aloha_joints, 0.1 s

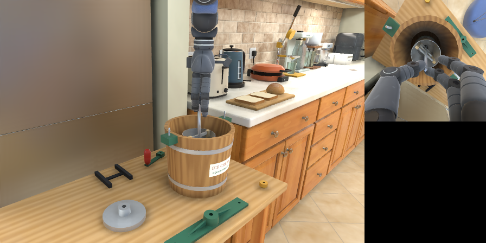R joints 1 131 -12 103 -70 37 2, 529 -740 275, 0 0 -100, -22 98 0, 11, tips 0 -10 173, 15 39 178, -15 9 173. Torso joints 492. Base. Camera 290 38 513, 34 -88 -34, -93 -37 2
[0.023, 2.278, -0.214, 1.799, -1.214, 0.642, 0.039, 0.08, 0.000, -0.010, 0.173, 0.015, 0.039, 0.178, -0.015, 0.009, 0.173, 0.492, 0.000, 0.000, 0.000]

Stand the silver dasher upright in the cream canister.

[0.020, 2.274, -0.214, 1.799, -1.211, 0.636, 0.041, 0.00, 0.000, -0.003, 0.170, 0.015, 0.038, 0.178, -0.015, 0.000, 0.169, 0.492, 0.000, 0.000, 0.000]
